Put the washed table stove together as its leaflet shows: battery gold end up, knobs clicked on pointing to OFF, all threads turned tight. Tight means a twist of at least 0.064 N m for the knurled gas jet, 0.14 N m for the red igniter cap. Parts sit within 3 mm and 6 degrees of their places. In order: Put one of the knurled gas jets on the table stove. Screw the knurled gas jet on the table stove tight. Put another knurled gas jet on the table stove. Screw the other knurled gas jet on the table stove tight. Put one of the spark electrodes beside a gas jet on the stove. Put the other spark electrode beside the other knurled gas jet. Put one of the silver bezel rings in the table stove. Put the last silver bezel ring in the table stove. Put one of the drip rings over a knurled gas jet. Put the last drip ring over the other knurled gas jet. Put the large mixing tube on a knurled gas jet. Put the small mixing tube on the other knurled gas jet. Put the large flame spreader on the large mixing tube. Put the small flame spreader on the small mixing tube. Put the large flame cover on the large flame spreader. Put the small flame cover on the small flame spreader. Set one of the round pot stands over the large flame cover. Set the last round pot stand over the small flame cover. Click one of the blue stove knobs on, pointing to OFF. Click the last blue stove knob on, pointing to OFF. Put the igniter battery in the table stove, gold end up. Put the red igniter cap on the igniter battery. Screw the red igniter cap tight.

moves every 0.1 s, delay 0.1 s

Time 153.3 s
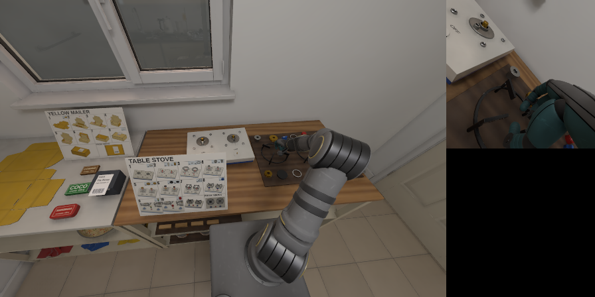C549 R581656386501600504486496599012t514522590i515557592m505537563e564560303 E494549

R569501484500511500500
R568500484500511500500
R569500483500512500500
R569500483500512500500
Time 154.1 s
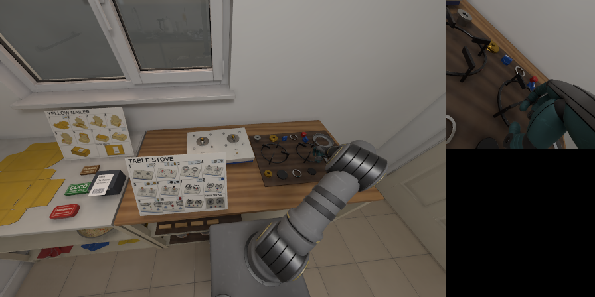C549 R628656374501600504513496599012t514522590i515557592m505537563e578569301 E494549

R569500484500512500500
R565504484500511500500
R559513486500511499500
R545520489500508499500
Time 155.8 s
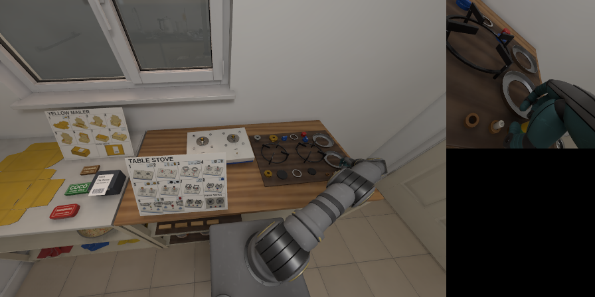C549 R662670366501600503533496594012t514522590i515557592m505537563e592596302 E494549

R500530500
R500519500500500500500
hold
hold
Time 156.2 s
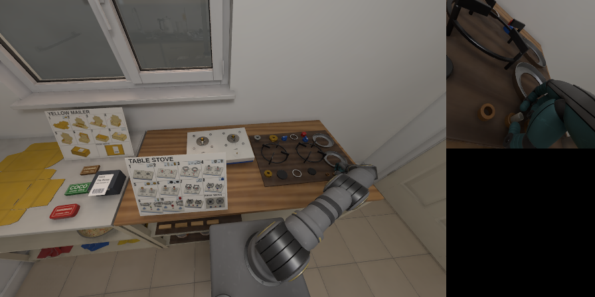C549 R662680366501600504533496594012t514522590i515557592m505537563e594603302 E494549

hold
hold
hold
R499500500
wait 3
R499499501
Rt500503500i500497500
Rt500505500i500495500
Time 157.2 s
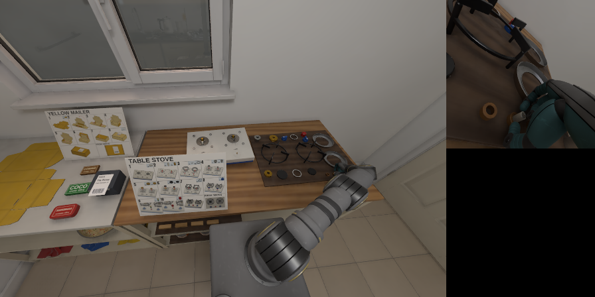C549 R662681366501600504533496594012t514522590i515557592m505537563e594603302 E494549

Ri500495500
Ri501495500
Ri501495500
Rt500501500i501495500
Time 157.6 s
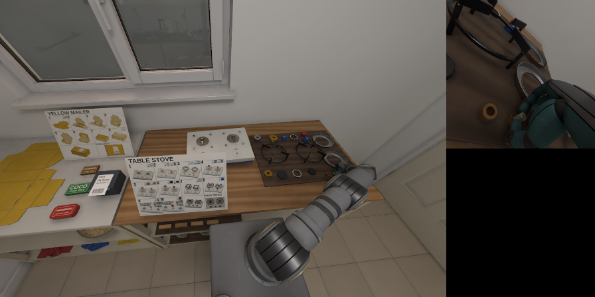C549 R662681366501600504533496594005t515527591i515552592m506537563e594603302 E494549

Rt500502500i500495500
Ri500495500
Rt500500499i500499499
Rt501502498i501497497m500500498
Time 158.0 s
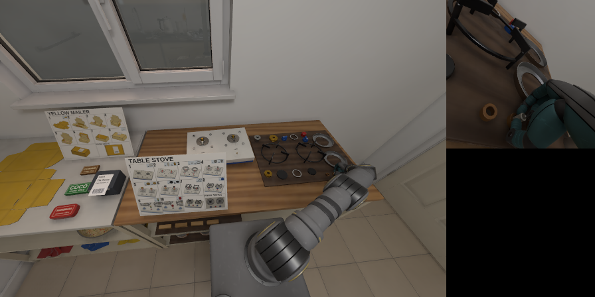C549 R662681366501600504533496594002t515528591i515547592m506537563e594603302 E494549

Rt501504498i501496497m500500497
hold
Rt500505498i501495498m500500497
Rt500504499i501496499m500500497
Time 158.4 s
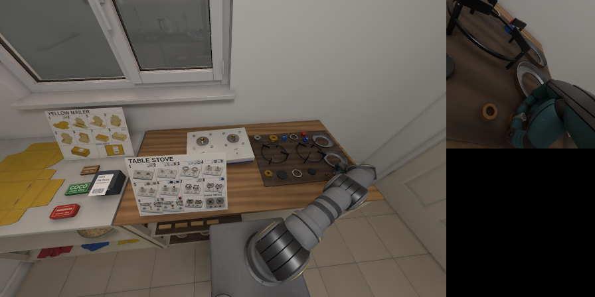C549 R662681366501600504533496594001t515528590i516546591m506537560e594603302 E494549

Rt500502499i500498499
Rm500500497
hold
Ri500497499m500500499
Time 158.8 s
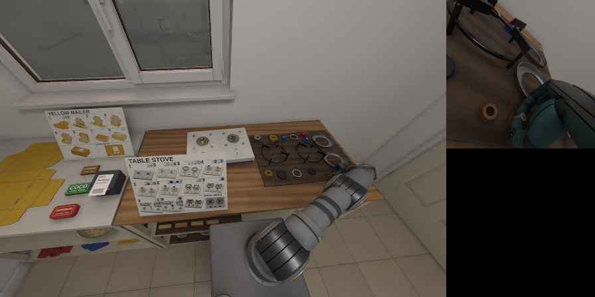C549 R662681366501600504533496594001t515528590i516547592m506537557e594603302 E494549

hold
hold
hold
R500499500t500503499i501497498
hold
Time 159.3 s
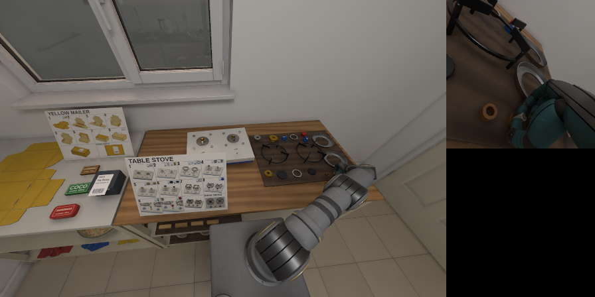C549 R662681366501600504533496594001t515528590i515546592m506537556e594603302 E494549

hold
hold
hold
hold
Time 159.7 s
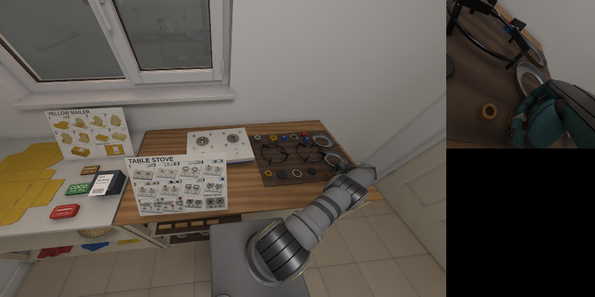C549 R662680366501600504533496594001t514528590i516546592m506537556e594603302 E494549

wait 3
Rm500500499
Ri500496498
hold
hold
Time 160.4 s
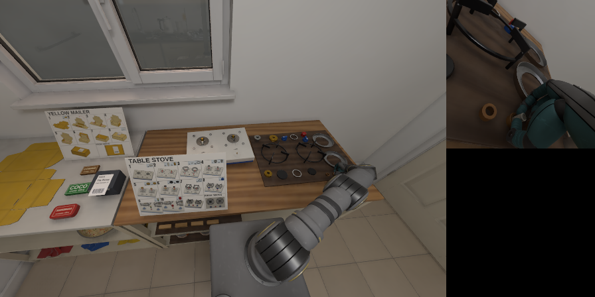C549 R662680366501600504533496594001t514528590i516546592m506537555e594603302 E494549

Ri501497498
Rt500502500i500497499m500500501
hold
hold
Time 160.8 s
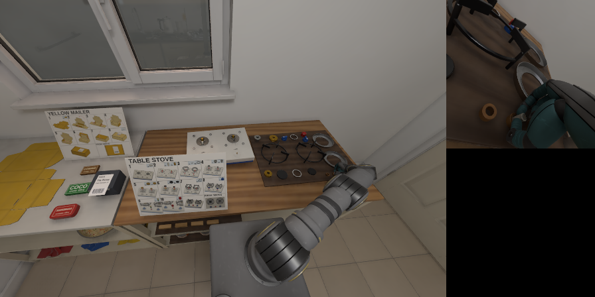C549 R662680366501600504533496594001t514528590i515546592m506537555e594603302 E494549

Rm500500501
hold
hold
Rt501503499i501497498
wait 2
R500499500
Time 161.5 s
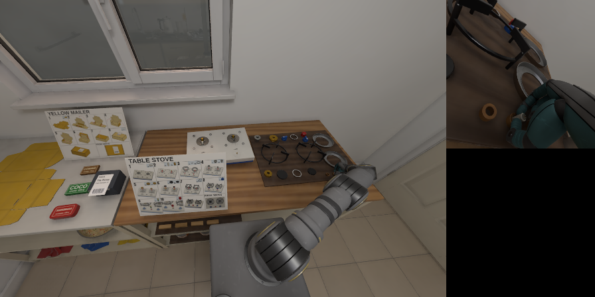C549 R662680366501600504533496594001t515528591i516546592m506537556e594603302 E494549

Rm500500499
hold
hold
hold
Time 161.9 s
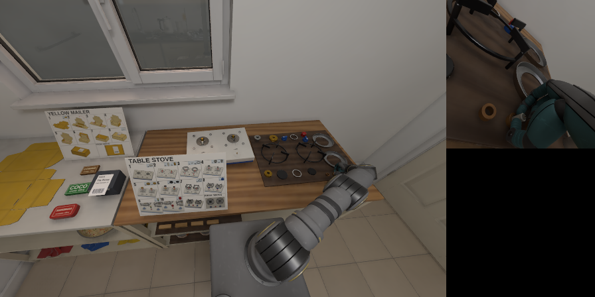C549 R662680366501600504533496594001t515528591i516546592m506537556e594603302 E494549

R500500500500500499500
hold
hold
hold
hold
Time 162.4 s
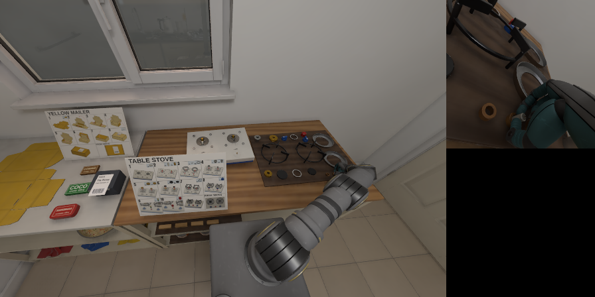C549 R662680366502600504533496594001t515528591i516546592m506537556e594603302 E494549

R499487500
R499473500
R498453501500498500500
R495442502500495500500
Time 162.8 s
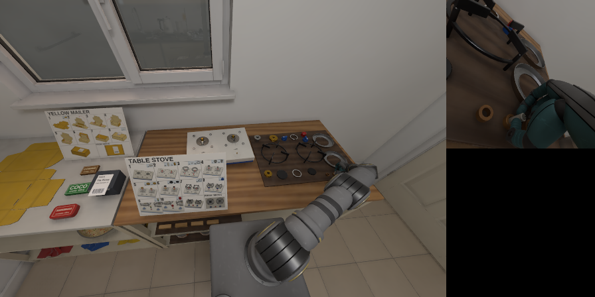C549 R662679366502600504533496594001t515528591i516546592m506537556e593600302 E494549

R482442507499489500500e487462502
R466451513499484500500t499504498i500496498e483461503
R449469520499481501500t500504498m500501499e479463505
R439484523500482501500t500505498m500501498e479466505
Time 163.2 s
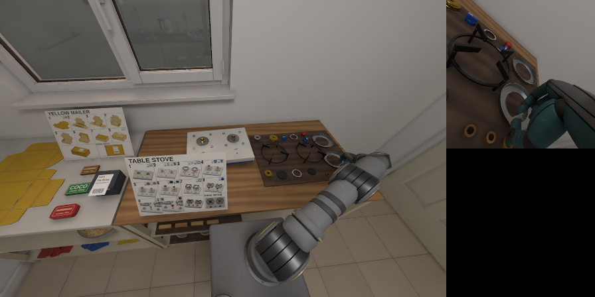C549 R659661367502600504526496596001t515528591i516546592m506537556e589587302 E494549

R434495525500482501500i501495497
R432499525500483501500
R432500525499483501500t500506497i501494497m500500499
R432500526499484500500
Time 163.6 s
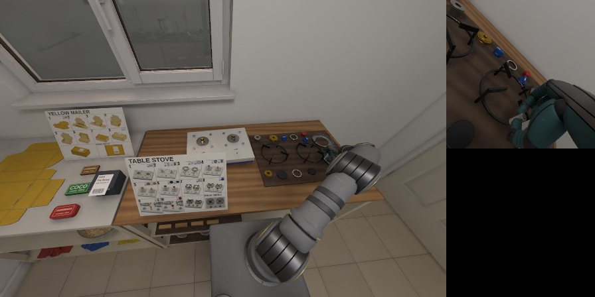C549 R637655376501600504503496600001t514528591i516546592m506538554e582577304 E494549

R433500526500483500500
R434500526500483500500
R433500525500483501500
R433500525500484501500
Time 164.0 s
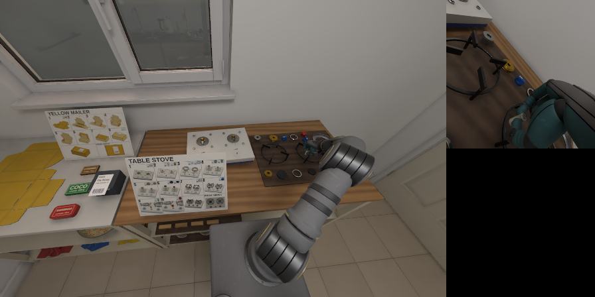C549 R614655385500600504483496599001t514528590i515546592m506538553e576571306 E494549

R433499525500484501500t501503499i501496498
R433499525500484500500m500500502
R433500525500484500500m500499503
R433500525500483500500t500503499
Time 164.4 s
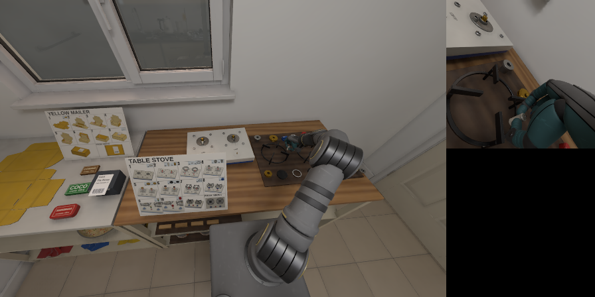C549 R594655392499600504467496594001t514528591i516546592m506538553e570570309 E494549

R433500525500483501500
R433500526500483501500
R434500526500484501500
R434500525500484500500
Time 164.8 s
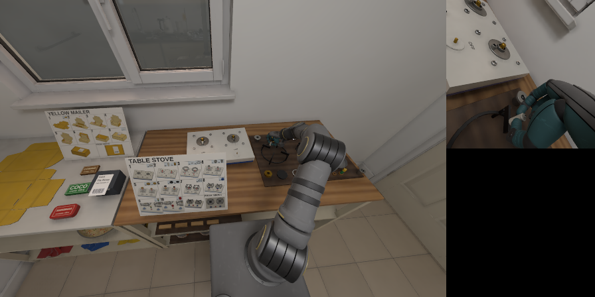C549 R568655401498600503447496585001t514528591i516546592m506537556e564571315 E494549

R433500525500484500500
R433500525500484500500
R434500525500484500500
R435501525500484500500
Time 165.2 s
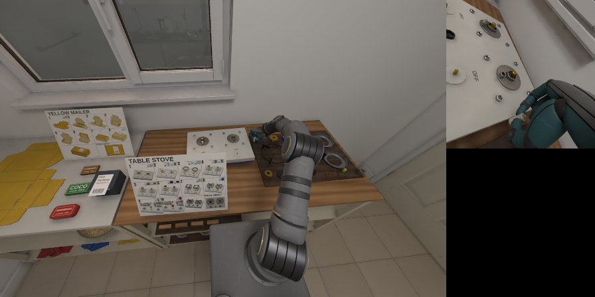C549 R546655410498600502432497573001t514528591i516546592m506537556e556577322 E494549

R439506523500483500500
R446512520501484501500m500500501
R464518513501488501500t500504498
R482520507501493501500i501495498m500500499
